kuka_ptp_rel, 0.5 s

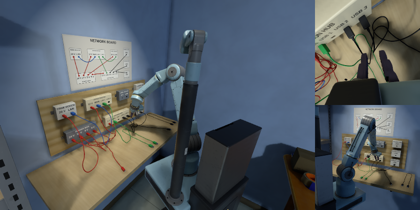R joints 13 24 37 115 -56 32 46, 556 123 1004, 42 3 -91, 7 -100 0, 25. Torso joints 505. Base. Camera -395 556 1496, 76 -54 -36, -56 -83 6

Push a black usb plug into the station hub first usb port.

PTP_REL {A1 -3.86, A2 -4.72, A3 -11.87, A4 4.64, A5 -4.02, A6 8.51, A7 29.83}
